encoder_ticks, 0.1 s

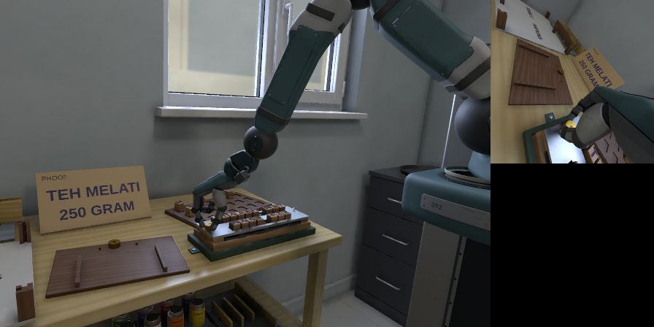R joints 56 40 118 -15 0, 373 -427 66, 0 0 -100, 57 -83 0, 6, tips 19 32 123, 17 62 125, 7 44 71. Torso joints 626. Base. Camera 724 211 365, -56 -80 -20, -82 57 5
2680,2498,3390,1881,2049,6,19,32,123,17,62,125,7,44,71,626,0,0,2048

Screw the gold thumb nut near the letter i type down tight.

2685,2498,3390,1882,2048,17,13,24,124,17,69,125,7,44,71,626,0,0,2046
